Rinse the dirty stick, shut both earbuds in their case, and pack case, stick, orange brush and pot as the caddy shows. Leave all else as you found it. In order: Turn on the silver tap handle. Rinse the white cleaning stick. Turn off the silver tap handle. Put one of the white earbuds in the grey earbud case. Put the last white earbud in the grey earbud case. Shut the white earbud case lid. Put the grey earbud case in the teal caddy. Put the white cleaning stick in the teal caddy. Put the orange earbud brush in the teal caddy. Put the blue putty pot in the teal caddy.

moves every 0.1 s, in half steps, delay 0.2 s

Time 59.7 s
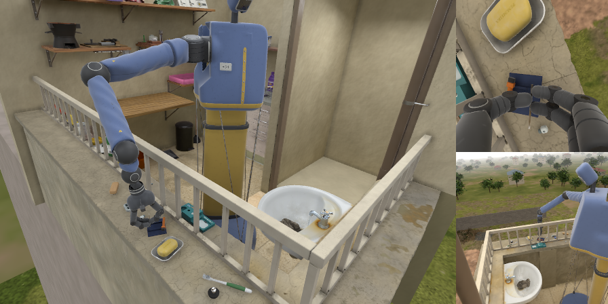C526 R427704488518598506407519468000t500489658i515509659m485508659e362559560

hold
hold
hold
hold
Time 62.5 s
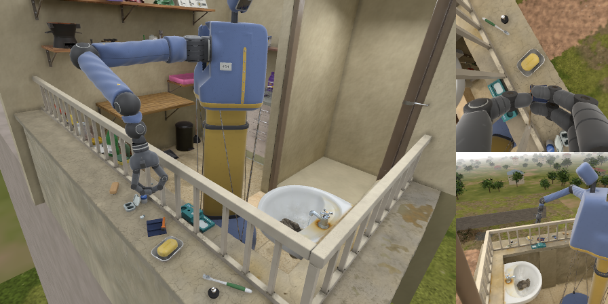C526 R436653481522595479404518480000t500489658i515509659m485508659e346541575

R556400490489514495500
R564408497490516493500
R575420505490516493500
R587428510490516493500
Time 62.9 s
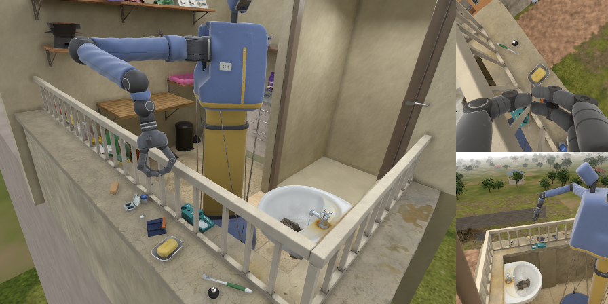C526 R447632479523592469403520489000t500489658i515509659m485508659e347534574

R595446518491518492500e530486465
R601460527493518490500e534490461
R604476535495516490500e537494461
R607486541495516490500
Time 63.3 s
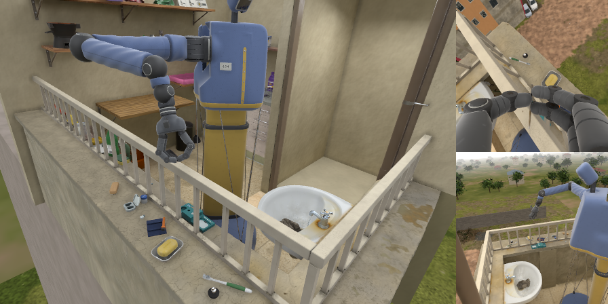C526 R467620481523589460403526501000t500489658i515509659m485508659e353531567

R606498545495514490500
R605504546497514489500
R602514549497514489500e557512452
R602518549497512489500
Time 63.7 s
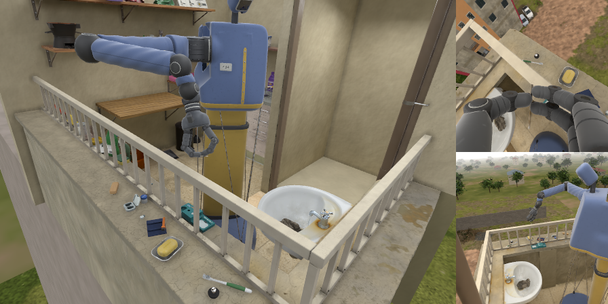C526 R490619490525586455406533511000t500489658i515509659m485508659e365531555

R602522552498512490500
R599526552498512490500
R599528552498512490500
R598534554500512489500e585530451
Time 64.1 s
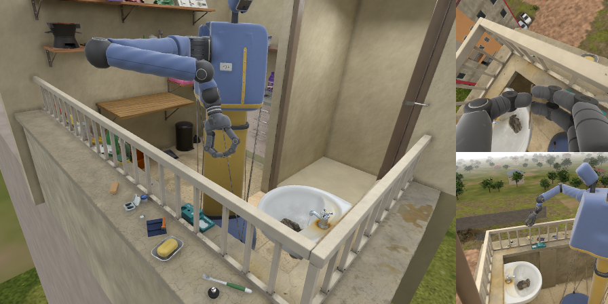C526 R511624500527583450411540519000t500489658i515509659m485508659e382535542

R595536551498512487500e586532458
R593540549497510489500e588540459
R592546548498510490500e592548463
R592548545500510489500e590554469
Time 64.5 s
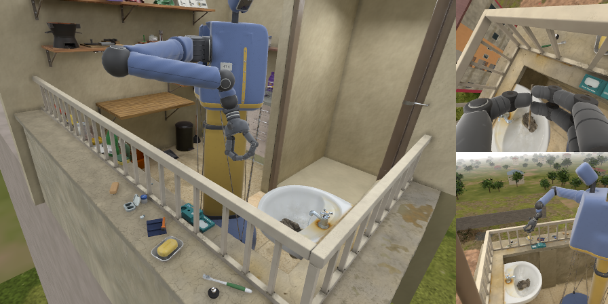C526 R532633510529580447416548526000t500489658i515509659m485508659e403541532

R590554541498510487500e584560475
R586560540500510486500
R583560534501508487500
R582568530501506487500
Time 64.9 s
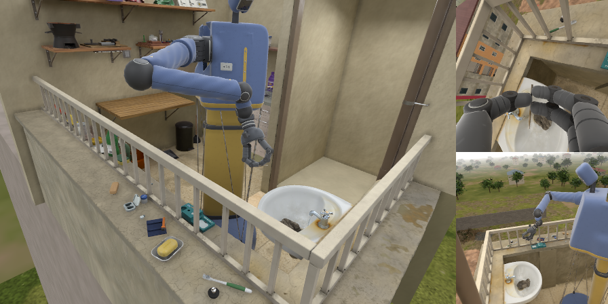C526 R551645519532577444424556532000t500489658i515509659m485508659e425553526

R580574529500506486500
R574578526499506483500e527582515
R569582523501506482500e512572517
R566586523501504482500e510558515
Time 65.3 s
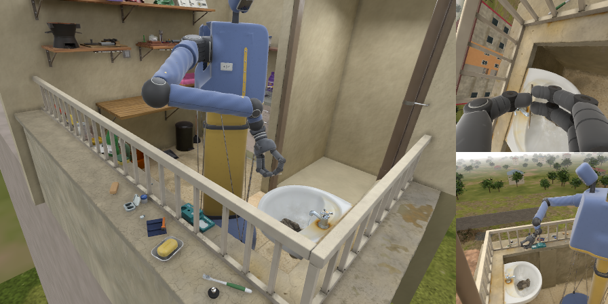C526 R569661524537574443431563537000t500489658i515509659m485508659e438571527

R559586525501502482500e517534508
R553584522499502480500e530512500
R549584524501502479500e545500496
R543586524501500479500
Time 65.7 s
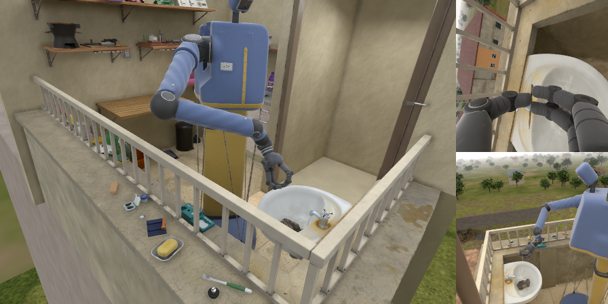C526 R582680529544569442441571540000t500489658i515508659m485508659e444582529

R542588526501498479500
R542592526499498477500e561540514
R540588519499500480500e525588535
R533582509499500483500e492618553
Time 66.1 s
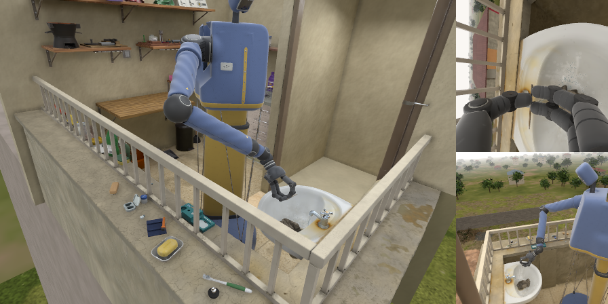C526 R592700534553562442453578541000t500489658i515508659m485508659e459586530

R528574493e489602550
R528566479497498494500e510566536
R530558474e525540523
R530552471e526530519
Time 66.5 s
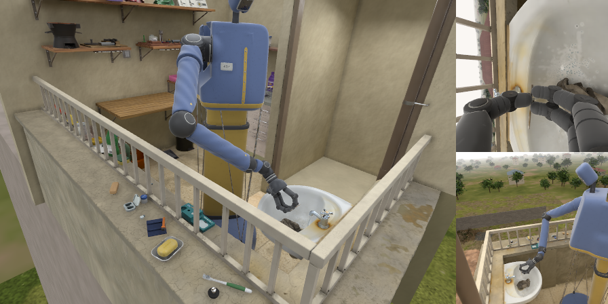C526 R599717534558558442459582541000t500489658i515508659m485508659e460607540

R529538472e522522515
R525522474e519514509
R523508475500500500500e516508507
R525504477e514506505
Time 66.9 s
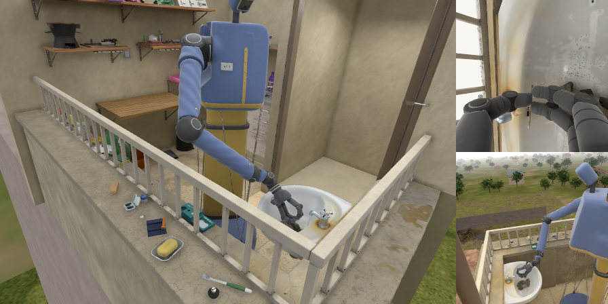C526 R606726527558557442459582540000t500489658i515508659m485508659e466612543

R522502480e513504504
R519500485e511504502
R513498493e506502503
Re501500501
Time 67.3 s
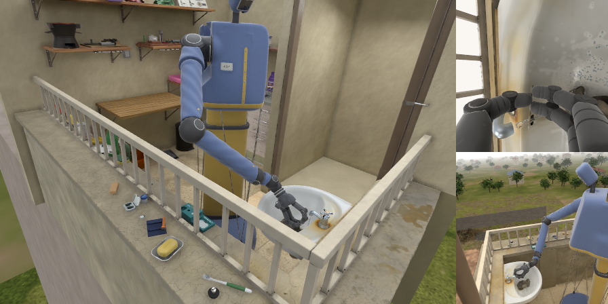C526 R610727523558557442459582540000t500489658i515508659m485508659e469612544

hold
hold
R501498501
hold
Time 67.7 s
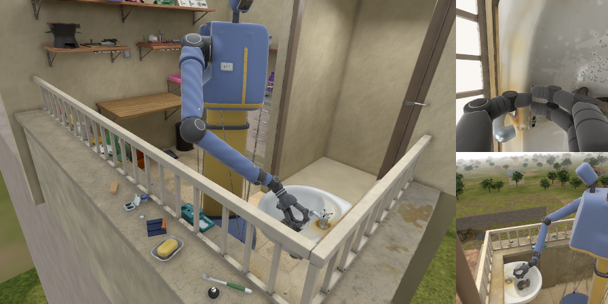C526 R610726522558557442459582540000t500489658i515508659m485508659e469612544

hold
hold
hold
hold
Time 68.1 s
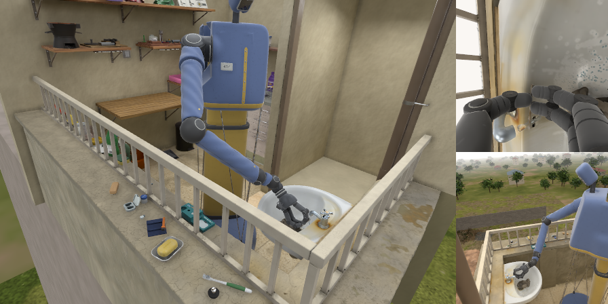C526 R610727522558557442459582540000t500489658i515508659m485508659e469612544

R500500503
hold
hold
hold
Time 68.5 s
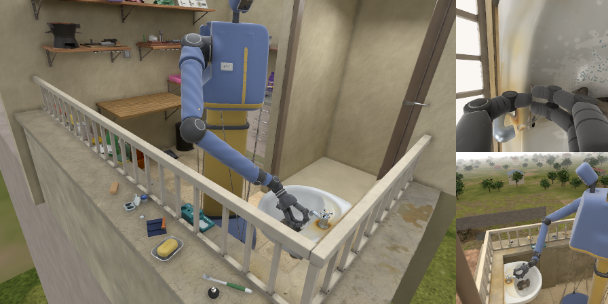C526 R610727522558557442459582540000t500489658i515508659m485508659e469612544

hold
hold
hold
hold
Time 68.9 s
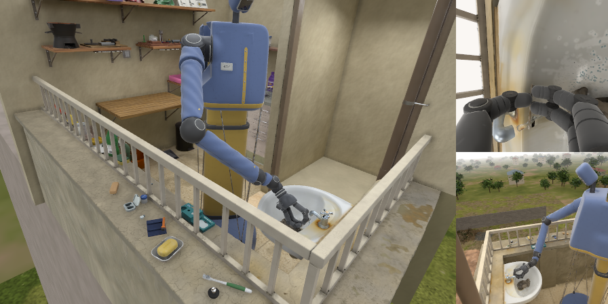C526 R610727522558557442459582540000t500489658i515508659m485508659e469612544

hold
hold
hold
hold
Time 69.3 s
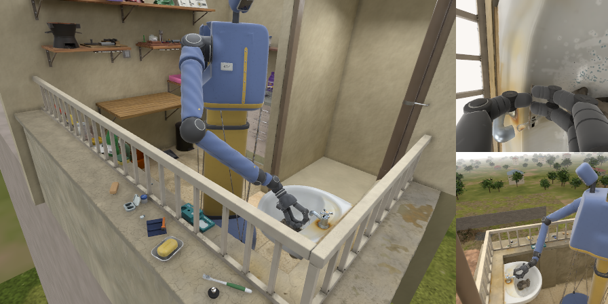C526 R610727522558557442459582540000t500489658i515508659m485508659e469612544

hold
hold
hold
hold
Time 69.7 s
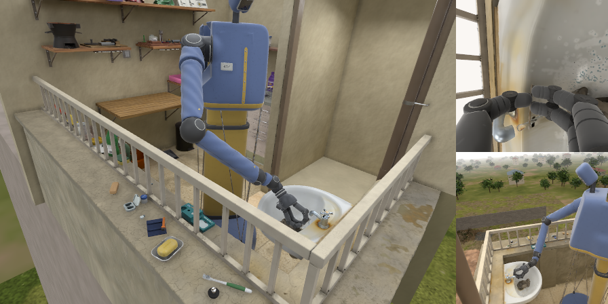C526 R610727522558557442459582540000t500489658i515508659m485508659e469612544

hold
hold
hold
hold
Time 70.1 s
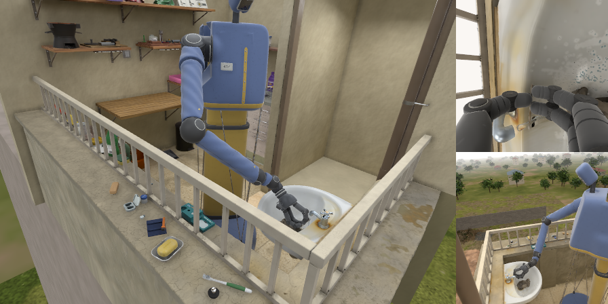C526 R610727522558557442459582540000t500489658i515508659m485508659e469612544

hold
hold
hold
hold
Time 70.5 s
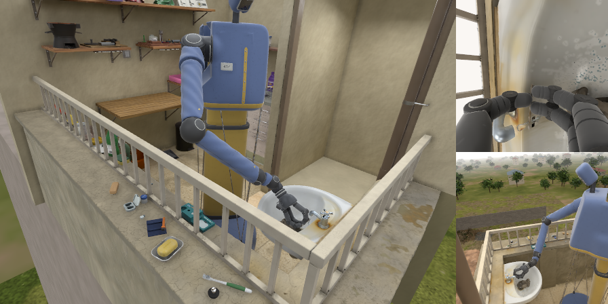C526 R610727522558557442459582540000t500489658i515508659m485508659e469612544

hold
hold
hold
hold
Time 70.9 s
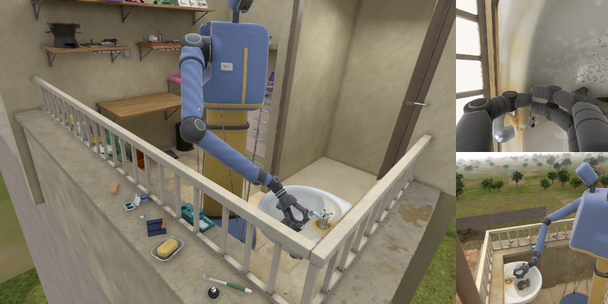C526 R610727522558557442459582540000t500489658i515508659m485508659e469612544

hold
hold
hold
hold
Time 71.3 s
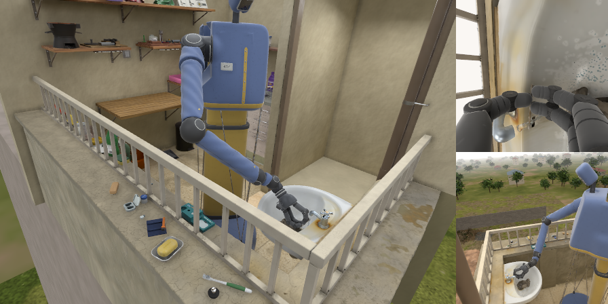C526 R610727522558557442459582540000t500489658i515508659m485508659e469612544

hold
hold
hold
hold
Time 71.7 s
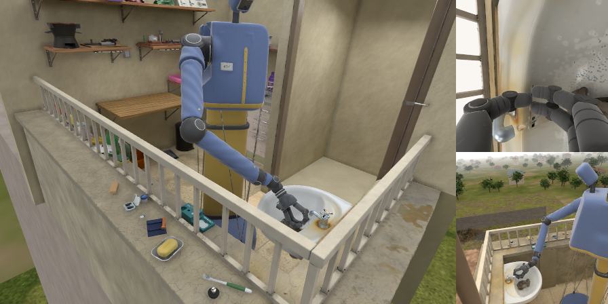C526 R610727522558557442459582540000t500489658i515508659m485508659e469612544

hold
hold
hold
hold
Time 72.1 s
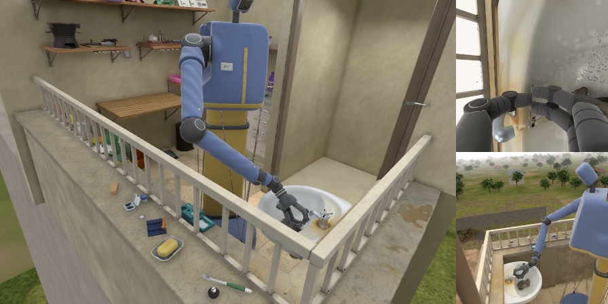C526 R610727522558557442459582540000t500489658i515508659m485508659e469612544

hold
hold
hold
hold
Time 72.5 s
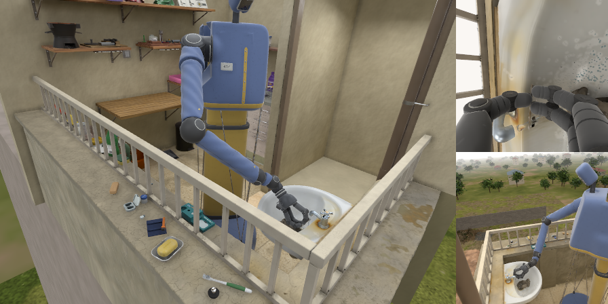C526 R610727522558557442459582540000t500489658i515508659m485508659e469612544

hold
hold
hold
hold
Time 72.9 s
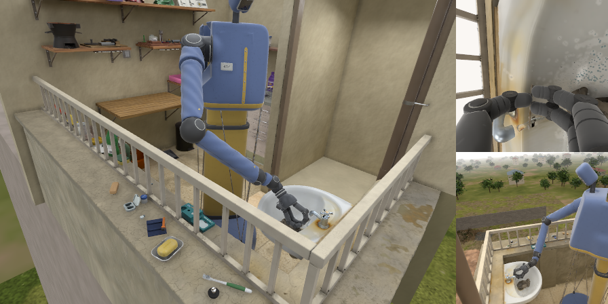C526 R610727522558557442459582540000t500489658i515508659m485508659e469612544

hold
hold
hold
hold
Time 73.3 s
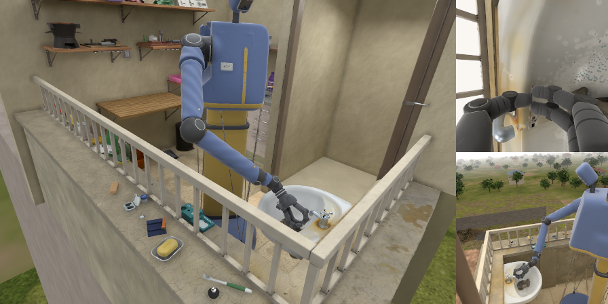C526 R610727522558557442459582540000t500489658i515508659m485508659e469612544

hold
hold
hold
hold
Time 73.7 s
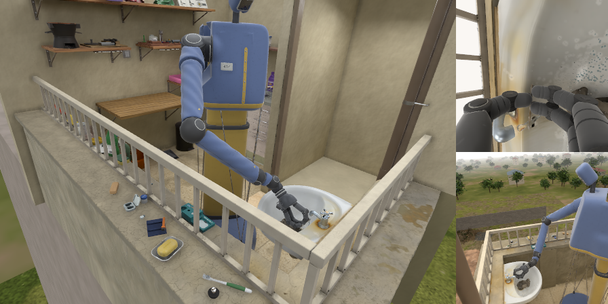C526 R610727522558557442459582540000t500489658i515508659m485508659e469612544

hold
hold
hold
hold
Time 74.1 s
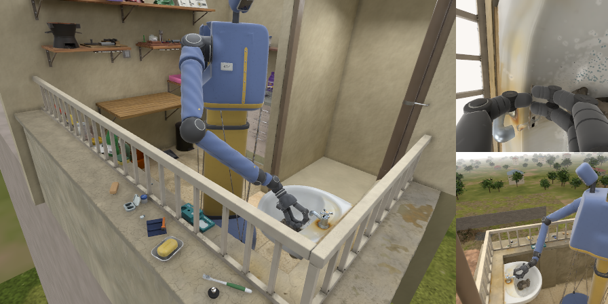C526 R610727522558557442459582540000t500489658i515508659m485508659e469612544

hold
hold
hold
hold
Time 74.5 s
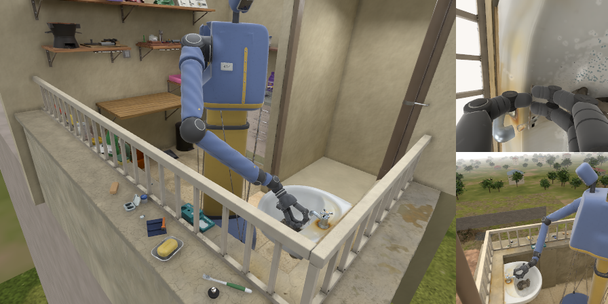C526 R610727522558557442459582540000t500489658i515508659m485508659e469612544

hold
hold
hold
hold
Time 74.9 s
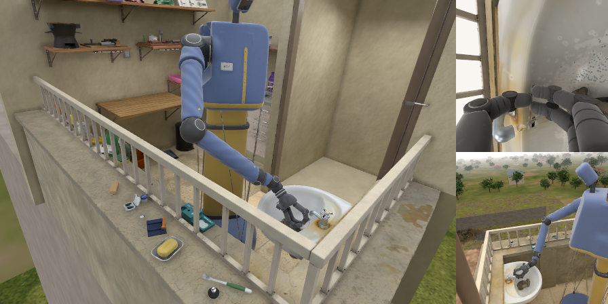C526 R610727522558557442459582540000t500489658i515508659m485508659e469612544

hold
hold
hold
hold
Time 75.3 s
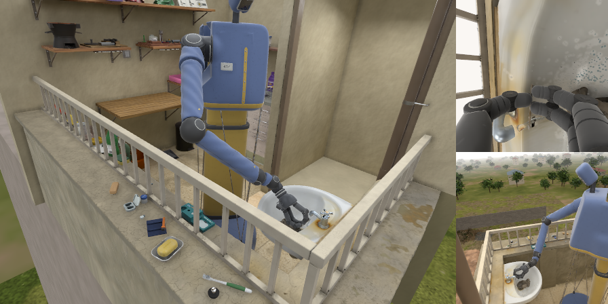C526 R610727522558557442459582540000t500489658i515508659m485508659e469612544

hold
hold
hold
hold
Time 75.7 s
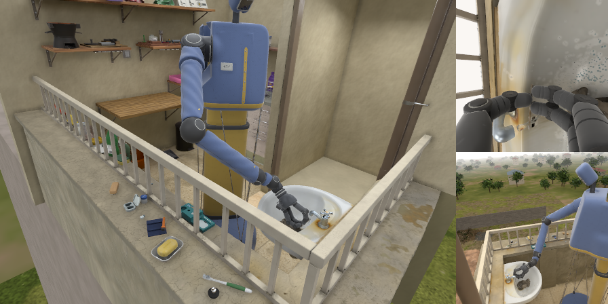C526 R610727522558557442459582540000t500489658i515508659m485508659e469612544

hold
hold
hold
hold
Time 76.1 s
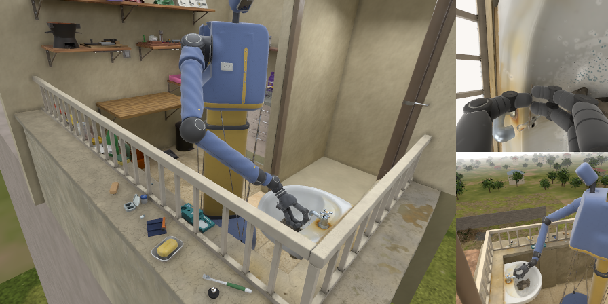C526 R610727522558557442459582540000t500489658i515508659m485508659e469612544

hold
R500498500
R499498499
R497498494
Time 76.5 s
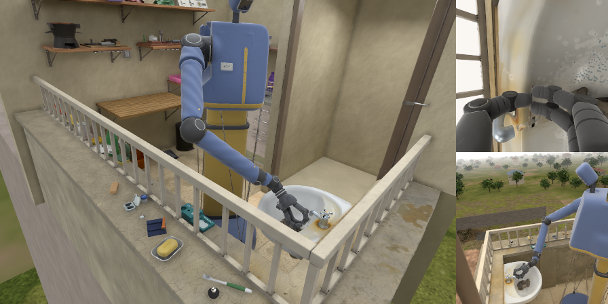C526 R610727522558557442459582540000t500489658i515508659m485508659e469612544

R496498493
R494498495501502499500
hold
R501500501503502497500
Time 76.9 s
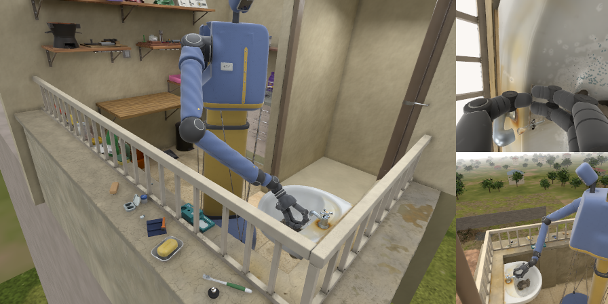C526 R609727521558557442460582541000t500489658i515508659m485508659e468612544

R504500504504504496500
R503502506504504496500
R504500507504504496500
R504500507503504497500
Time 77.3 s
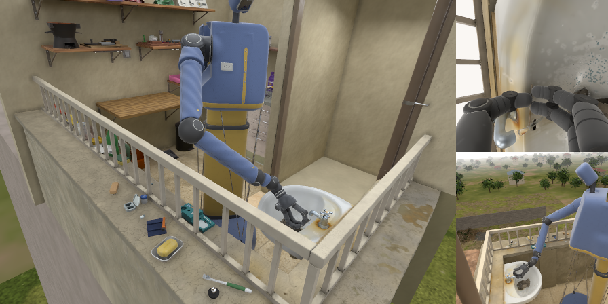C526 R609727521558557442464582545000t500489658i515508659m485508659e467614545

R504500507503504497500
R504500507504504496500
R504500507504504496500
R504502507504504496500
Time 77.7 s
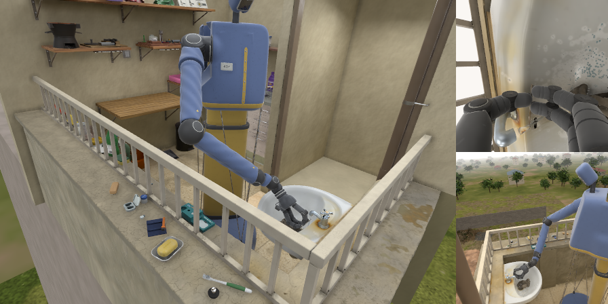C526 R610728522558557442467581548000t500489658i515508659m485508659e467616546

R504502507504504496500
R502500507504504496500
R504500507503504497500
R504500507503504497500
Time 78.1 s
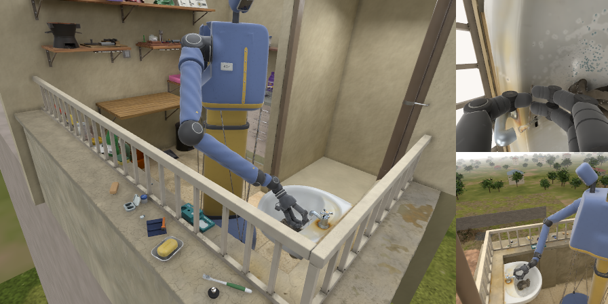C526 R611728523558557442471581551000t500489658i515508659m485508659e466618547

R504500507504504496500
R504500507504504496500
R504502507504504496500
R504502507504504496500
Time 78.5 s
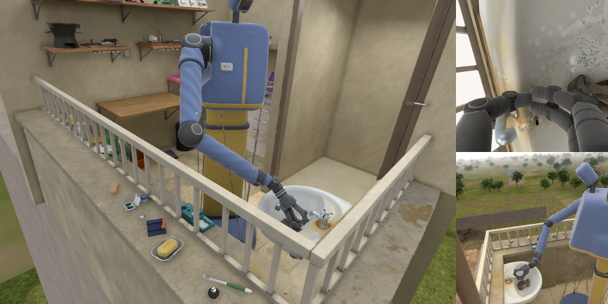C526 R611729524558557442476580555000t500489658i515508659m485508659e466620549

R504500507504504496500
R504498507503504497500
R504500507503504497500
R504500507504504496500
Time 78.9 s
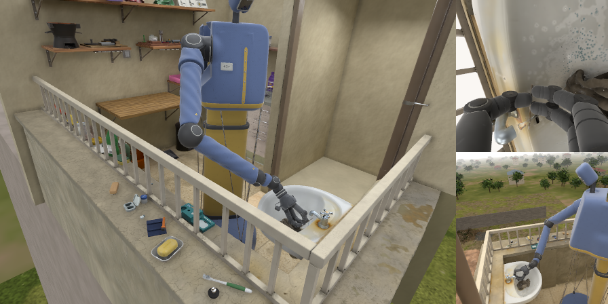C526 R612729525558557442479579558000t500489658i515508659m485508659e466622550

R504500507504504496500
R504500507504504496500
R504502507504504496500
R506500505
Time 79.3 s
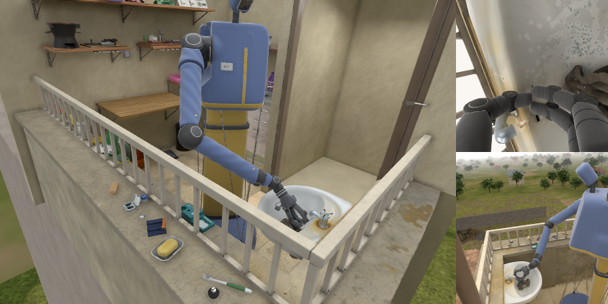C526 R613730527558557442484578561000t500489658i515508659m485508659e465624552

R506498505501502499500
R506498505
R504500504
R504498504
